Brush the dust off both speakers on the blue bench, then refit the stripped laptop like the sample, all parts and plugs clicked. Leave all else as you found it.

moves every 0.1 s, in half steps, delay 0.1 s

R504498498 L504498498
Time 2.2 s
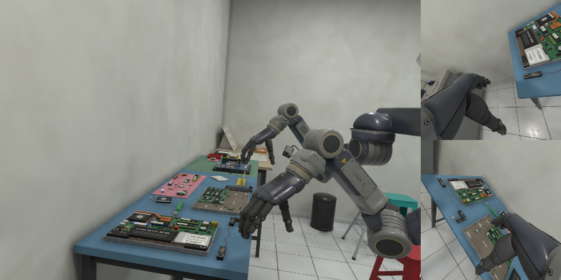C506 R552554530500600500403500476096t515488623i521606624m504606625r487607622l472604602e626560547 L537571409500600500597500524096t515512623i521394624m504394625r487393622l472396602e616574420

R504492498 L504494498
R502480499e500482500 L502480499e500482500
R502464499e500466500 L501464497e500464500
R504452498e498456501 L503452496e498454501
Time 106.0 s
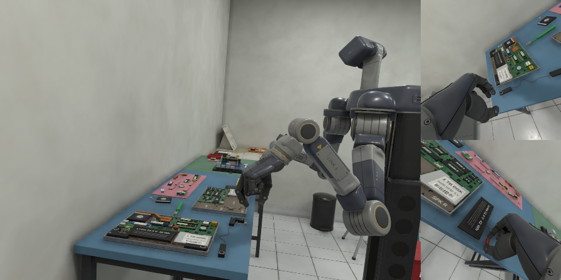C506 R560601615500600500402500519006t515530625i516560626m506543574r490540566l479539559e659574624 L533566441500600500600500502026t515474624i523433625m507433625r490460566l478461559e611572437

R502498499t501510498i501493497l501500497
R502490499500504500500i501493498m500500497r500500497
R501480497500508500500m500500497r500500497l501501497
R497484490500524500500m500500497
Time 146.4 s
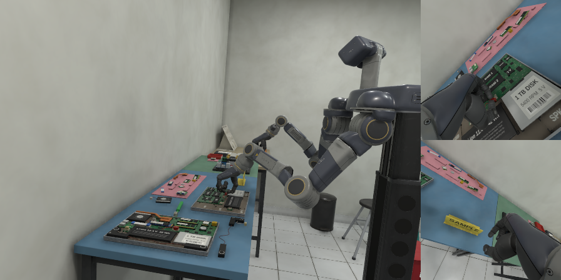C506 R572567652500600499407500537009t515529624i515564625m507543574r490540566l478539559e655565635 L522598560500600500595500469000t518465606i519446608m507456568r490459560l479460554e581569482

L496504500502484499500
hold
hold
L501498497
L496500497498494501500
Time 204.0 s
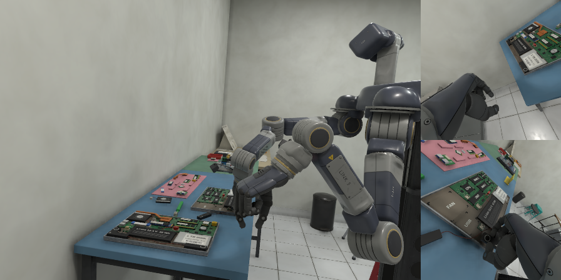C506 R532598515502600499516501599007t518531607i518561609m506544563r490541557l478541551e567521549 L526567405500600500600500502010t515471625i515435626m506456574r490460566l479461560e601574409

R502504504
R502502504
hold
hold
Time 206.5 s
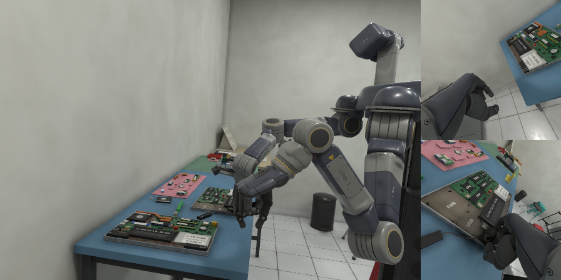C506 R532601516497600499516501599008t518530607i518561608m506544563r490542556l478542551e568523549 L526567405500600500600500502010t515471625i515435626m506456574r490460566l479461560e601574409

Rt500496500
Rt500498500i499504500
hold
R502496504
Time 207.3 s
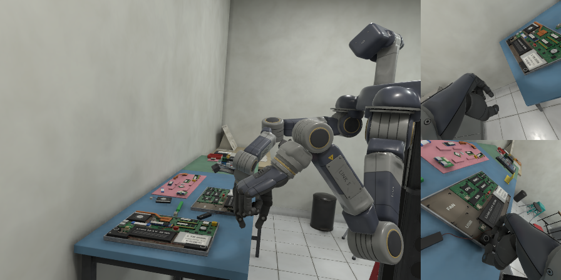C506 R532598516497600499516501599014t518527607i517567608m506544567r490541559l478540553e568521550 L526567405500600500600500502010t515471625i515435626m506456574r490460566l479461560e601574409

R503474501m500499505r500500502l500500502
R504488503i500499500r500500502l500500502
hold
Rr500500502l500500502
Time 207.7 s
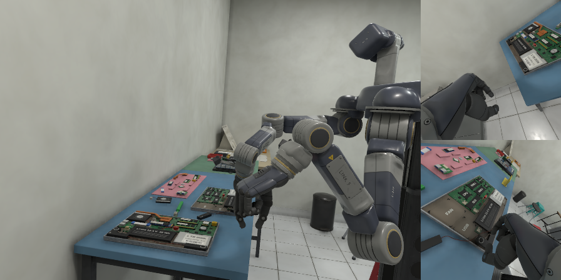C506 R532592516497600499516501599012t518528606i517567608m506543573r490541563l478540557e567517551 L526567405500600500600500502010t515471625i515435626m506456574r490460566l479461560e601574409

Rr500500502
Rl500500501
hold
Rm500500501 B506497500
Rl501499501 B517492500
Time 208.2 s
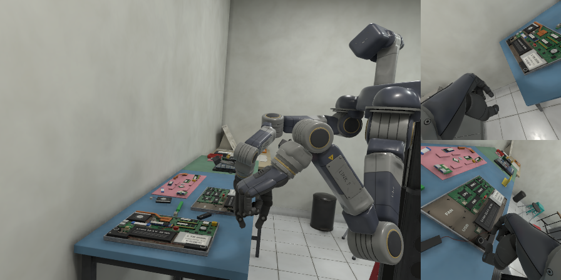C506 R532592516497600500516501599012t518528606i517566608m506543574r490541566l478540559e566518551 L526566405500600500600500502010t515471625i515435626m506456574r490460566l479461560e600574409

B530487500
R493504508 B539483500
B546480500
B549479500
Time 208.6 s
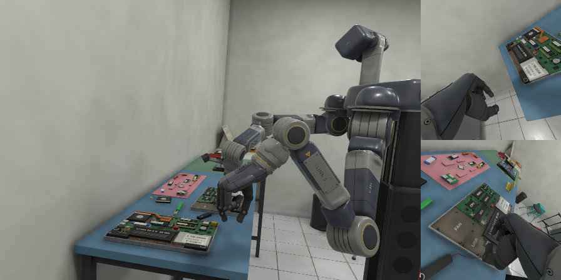C506 R516592526497600499517501599012t518528606i517566608m506543574r490541566l479539560e552518561 L511567416500600500600500502010t515471625i515435626m506456574r490460566l479461560e585574419

B549479500
R507496496500500500500 B545480500
B539483500
B530487500
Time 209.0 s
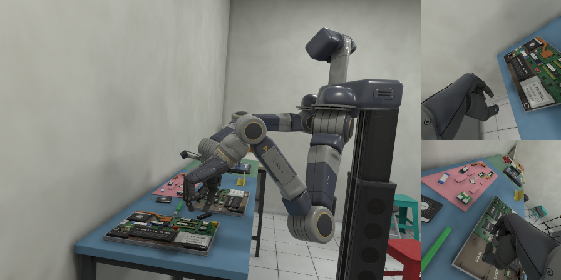C506 R500592537498600499516501599012t518528606i517566608m506543574r490541566l479539560e537518571 L494567427501600500600499502010t515471625i515435626m506456574r490460566l479461560e571574429

B519492500
B508497500
hold
hold
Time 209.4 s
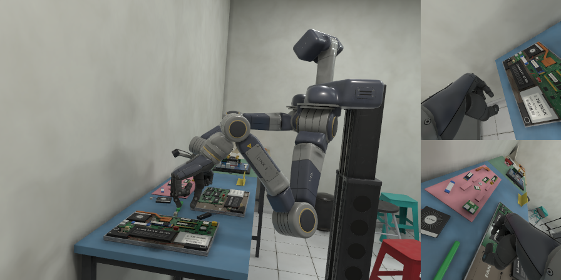C506 R493592542498600499516501599012t518528606i517566608m506543574r490541566l479539560e529517576 L488567431501600500600499502010t515471625i515435626m506456574r490460566l479461560e563574434

R501500502
hold
hold
hold
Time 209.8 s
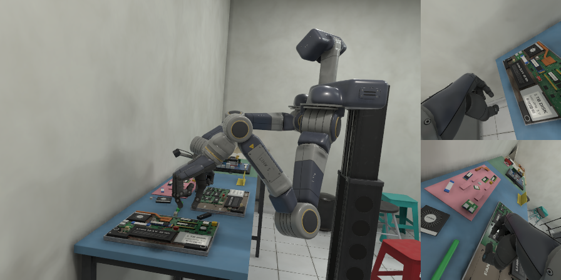C506 R493592541498600499517501599012t518528606i517566608m506543574r490541566l479539560e529518576 L488567431501600500600499502010t515471625i515435626m506456574r490460566l479461560e563574434

hold
hold
R503498501 L503498501t500501500i500498500
Lt500509502i499488502
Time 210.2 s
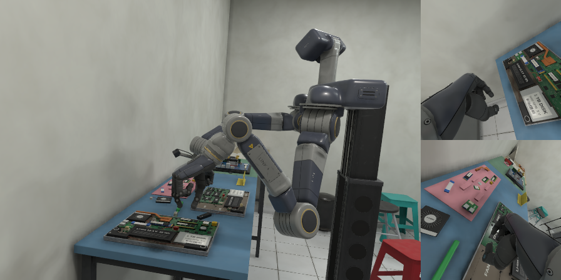C506 R494592541498600499516501599012t518528606i517566608m506543574r490541566l479539560e529518576 L488567431500600500600500502011t515471625i515435626m506456574r490460566l479461560e562574434

Lt500524502i499474502
Lt500534499i500466498
Lt500531496i501472495
hold
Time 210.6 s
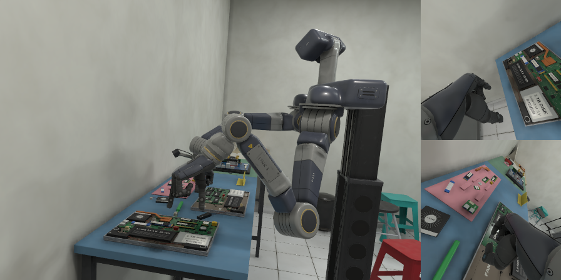C506 R493592541498600499516501599012t518528606i517566608m506543574r490541566l479539560e529518576 L488567431501600500600499502053t515498626i515405627m506456574r490460566l479461560e562574434

Lt500509498
hold
hold
hold
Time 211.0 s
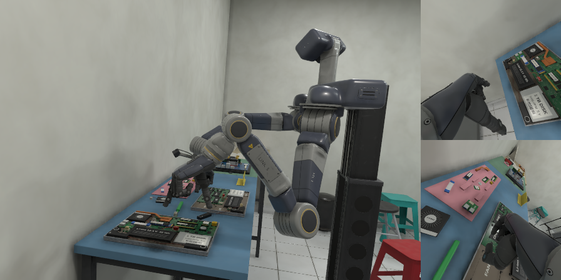C506 R493592541498600499516501599012t518528606i517566608m506543574r490541566l479539560e529518576 L488567431500600500600500502070t515512623i516399625m506456574r490460566l479461560e562574434

Re502512504
Re503524505
Re504528504 L502498504t500499500i499501500
R512492528500490500500 L507508528500508500500t500490501i500509500
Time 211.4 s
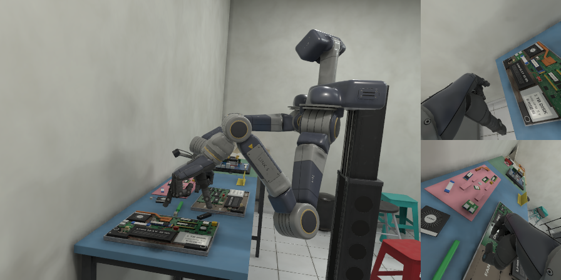C506 R493592541498600499516501599012t518528606i517566608m506543574r490541566l479539560e529520577 L488567431500600500600500502070t515512623i516399625m506456574r490460566l479461560e562574434

R524484566500476500500 L515522564500518500500t500486501i500510500
R535476596500464500500 L521534595500526500500t500486499i500508499
R541470612500458500500e535462623 L523538612500532500500t500488493i500509489
R543470617502456499500e551448627 L525540615500534500500t500487485i500512483
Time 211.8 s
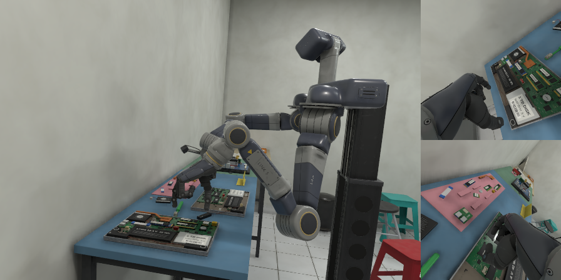C506 R499587560498600499492501600012t518528606i517566608m506543574r490541566l479539560e534517601 L491574449501600500599499484045t515495622i515413624m506456574r490460566l479461560e567579443

R545470616502454499500e568446622 L524542613501532502500t501490485i501510484e529526544
R544470614502454499500e586444618 L523542612501532502500t501489489i501509492
R544468614502456499500e606444612 L524540613500534500500t501489495i501510498
R545472616502456499500e630458607 L525544615500534500500t501490498i501506499
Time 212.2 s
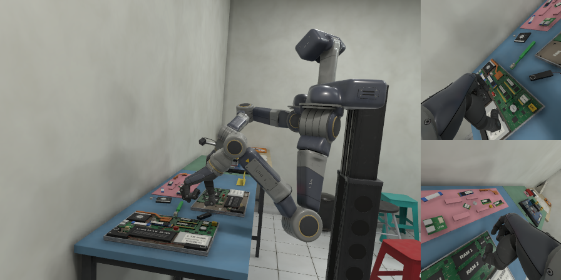C506 R508581586498600499458500591012t518528606i517566608m506543574r490541566l479539560e553504627 L496583475500600500591500459023t516480607i516427608m506456574r490460566l479461560e574584453

R543470617502456499500e650458592 L522544614501532502500t501497499i501505499
R543470615500456500500e669462574 L521540608501530502500
R543470611500456500500e677470549 L520538597500530500500t500501500i500502500
R543470611502458499500e680480528 L516530572502522499500t500498500
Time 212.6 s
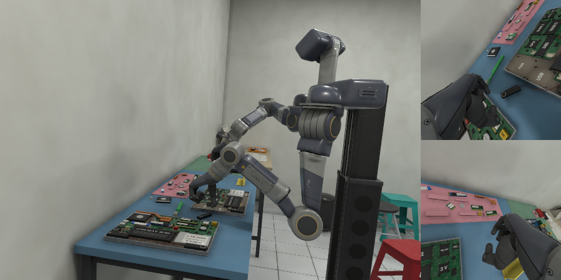C506 R516576608499600499433500574012t518528606i517566608m506543574r490541566l479539560e579498642 L499591496500600499581500441018t517477606i517432607m506456574r490460566l479461560e577585458

R542470613502456499500e672484503 L509518540503512501500t500498500
R541472607499458498500e648494488 L505508515i501503499m500500499l500500499
R537474596500462500500e613494479 L503502501500502500500i500500501m500501500l501500500
R528478578501468502500e578502481 Lt500498500i500502500m500500499l500500499
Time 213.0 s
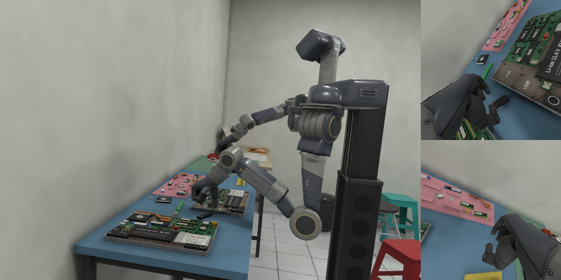C506 R524569633500600499413501550012t518528606i517566608m506543574r490541566l479539560e616494645 L501595505500600500575500434015t517474606i518433607m506456574r490460566l479461559e577586459

R518484549503480501500e546506488 Lt500499500i500499500m500500501l500500501
R509492522503490501500e520504495
R504496507500496500500 Li500499500
hold
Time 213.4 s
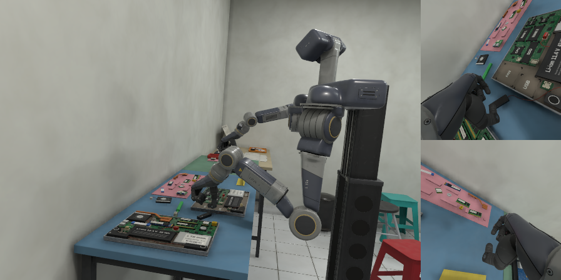C506 R527567643500600499407500538012t518528606i517566608m506543574r490541566l479539560e628494642 L501595505500600500575500434014t517473606i518433607m506456575r490460566l479461560e577586459

hold
Ll500500499
hold
L501500497
R502500495 L500500496
hold
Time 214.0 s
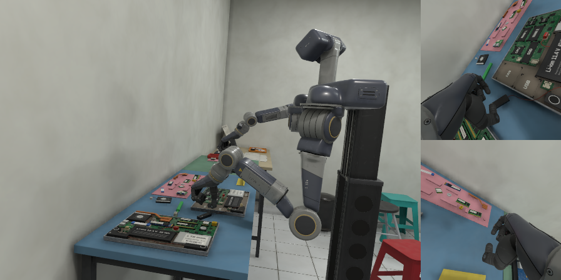C506 R527567643500600499407500538012t518528606i517566608m506543574r490541566l479539560e628494642 L501595505500600500575500434014t517473606i518432608m506456575r490460566l478461559e577586459

R502498495
L501500497
hold
L501506497
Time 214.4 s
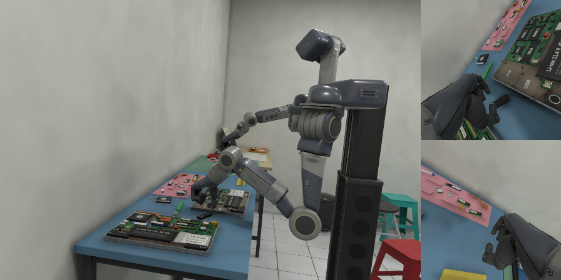C506 R527567642500600499407500538012t518528606i517566608m506543574r490541566l479539560e627494642 L500595504500600500575500434014t517473606i518432608m506456575r490460566l478461559e577586459

L501524497
L501538497
L501538497
L501528497
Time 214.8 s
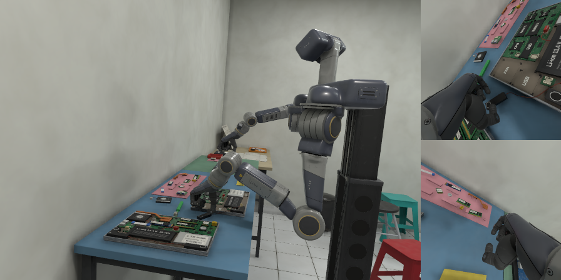C506 R527567642500600499407500538012t518528606i517566608m506543574r490541566l479539560e627494642 L500601504500600500575500434014t517473606i518432608m506456575r490460566l478461559e581586461

L501516497
L501506497
L501502497
hold
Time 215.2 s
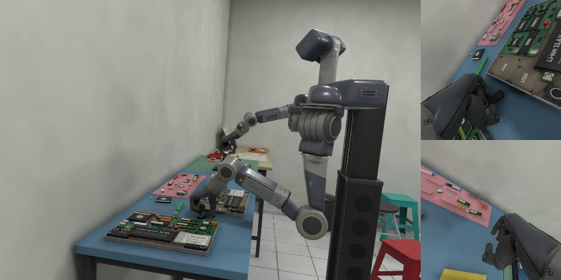C506 R527567642500600499407500538012t518528606i517566608m506543574r490541566l479539560e627494642 L500604504500600500575500434014t517473606i518432608m506456575r490460566l478461559e583586463

hold
Lt500498500i500502500
Lt500495500i500505500
hold
Li500505500
Li500505500
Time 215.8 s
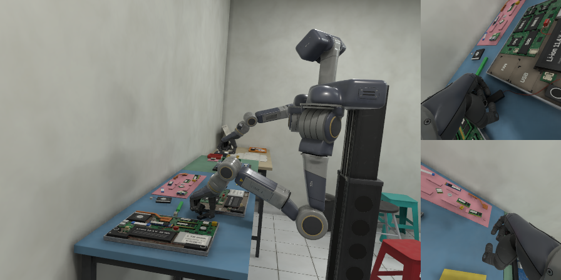C506 R527567642500600499407500538012t518528606i517566608m506543574r490541566l479539560e627494642 L500604504500600500575500434008t517469606i518437608m506456575r490460566l478461559e584586463

Lt500499500i500505500
Lt500498500i500501500
Lt500500499i500502499m500500499
Lt501498498i501504497m500500497r500500497l501500498
L502488499i501504498
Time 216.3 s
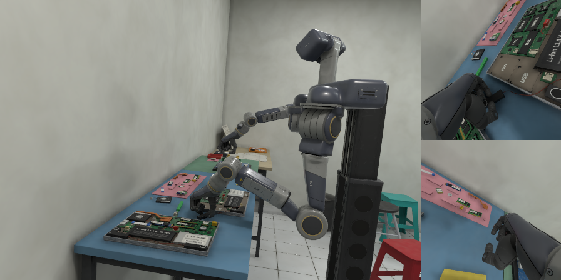C506 R527567642500600499407500538012t518528606i517566608m506543574r490541566l479539560e627494642 L500604504500600500575500434006t517468606i518439608m506456574r490460566l478461559e584586463

L502472499t501496499i501505498m500500497r500500497l501499497
L501462497t500497499m500500497r500500497
L501460497m500500497l500500498
L501470497502500499500m500500497r500500497l500500498
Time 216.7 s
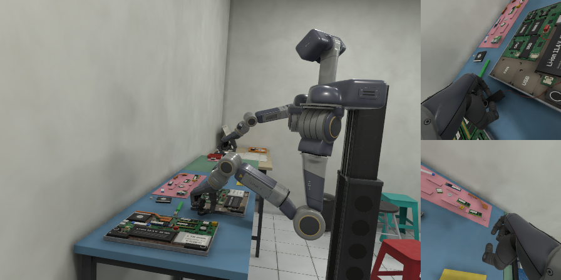C506 R527567642500600499407500538012t518528606i517566608m506543574r490541566l479539560e627494642 L500599504500600500575500434005t518468607i518440608m506456571r490460562l479460556e580586461

L501486497
L501496497m500500497r500499498l500499498
hold
hold
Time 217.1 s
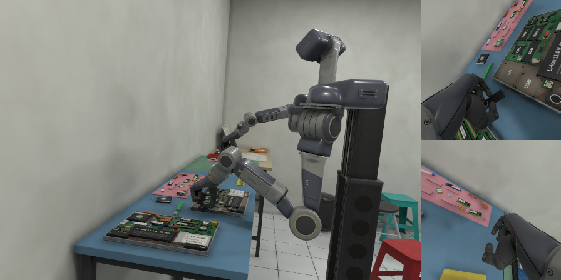C506 R527567642500600499407500538012t518528606i517566608m506543574r490541566l479539560e627494642 L500595504500600500575500434005t518468607i518440608m506456567r491460559l479460554e577586459

L509472518498520501500m500499498r499499499l500499499
L516444537498542501500
L520436548497552499500
L522440552497556499500
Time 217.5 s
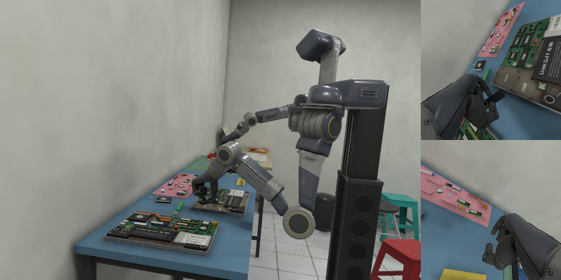C506 R527567642500600499407500538012t518528606i517566608m506543574r490541566l479539560e627494642 L502589508500600499564500423006t518469607i518440608m506455565r490458558l478459553e569584455

L524450553497562499500
L527460554496566497500e410452494
L528466555496566497500e415450505
L526468556498566496500
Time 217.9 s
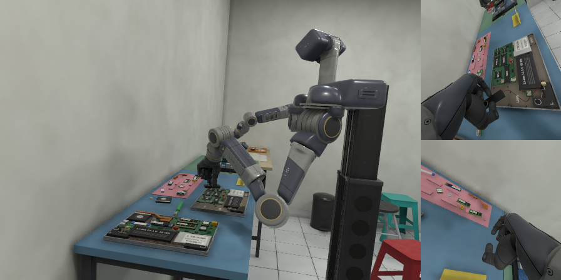C506 R527567642500600499407500538012t518528606i517566608m506543574r490541566l479539560e628494642 L507577522500600496516496401006t518469607i518440608m506455564r490458558l478458553e543571451

L528470555498566496500
L530474554498566496500t499496497r500499499
L535486552498564496500
L539496550496564496500
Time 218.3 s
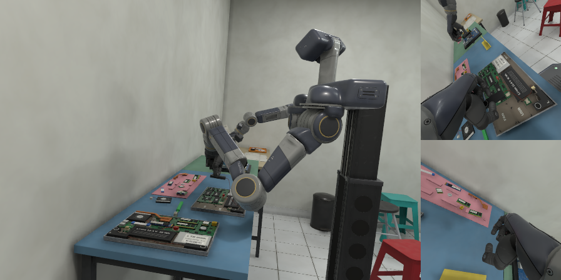C506 R527567642500600499407500538012t518528606i517566608m506543574r490541566l479539560e628494642 L512572533499600494472494404006t518468607i518440608m506455564r490458558l478458553e531563457

L540502549496564496500
L543504550497564495500e464454558
L543506550497564495500e465446560
L540506549497564495500e473442570
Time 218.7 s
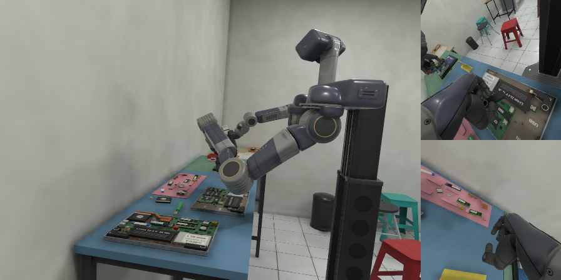C506 R527567642500600499407500538012t518528606i517566608m506543574r490541566l479539560e628494642 L520572545499600491429493430006t518468607i518440608m506455564r490458557l478458552e523554470

L543514550496562493500e483446578
L547526548496560493500e500462585
L550542546496560493500e516480590
L552554545497560495500
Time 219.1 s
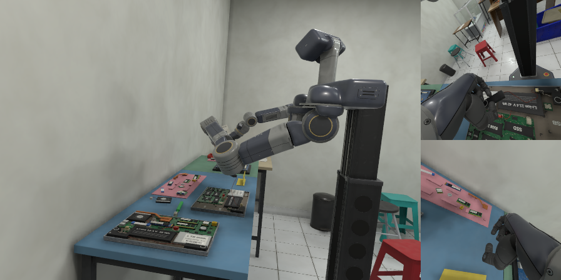C506 R527567642500600499407500538012t518528606i517566608m506543574r490541566l479539560e628494642 L529576557499599488404496471006t518468607i518440608m506455564r490458557l478458552e519543487

L553560547497558495500
L552560545496556493500
L548554541497544495500
L542546539500532496500
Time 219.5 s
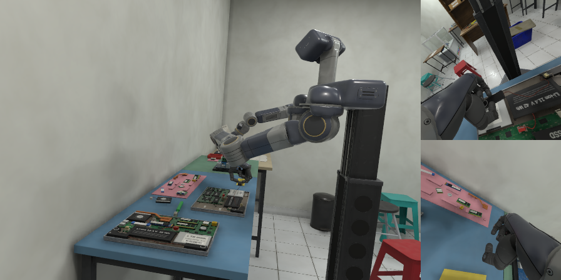C506 R527567642500600499407500538012t518528606i517566608m506543574r490541566l479539560e628494642 L541589567499599485401501515006t518468607i518440608m506455564r490458557l478458552e528540509

L533538535
L526530529500504500500
L519520520
L513512512
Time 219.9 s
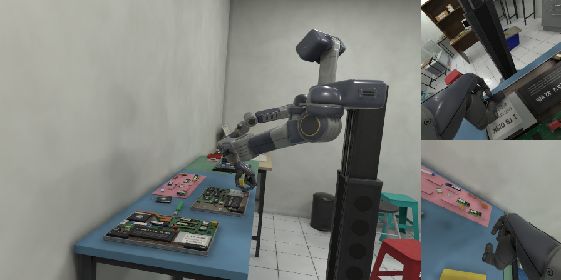C506 R527567642500600499407500538012t518528606i517566608m506543574r490541566l479539560e627494642 L548598576499599484405504530006t518468607i518440608m506455564r490458557l478458552e541538524

L506506504503500501500
L504500500
hold
L501498497
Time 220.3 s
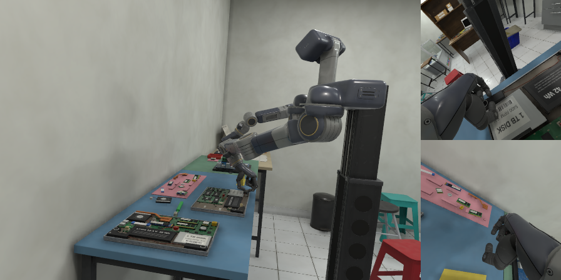C506 R527567642500600499407500538012t518528606i517566608m506543574r490541566l479539560e627494642 L549600578498599485405503530006t518468607i518440608m506455564r490458557l478458552e542538525

hold
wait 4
L502498495
hold
hold
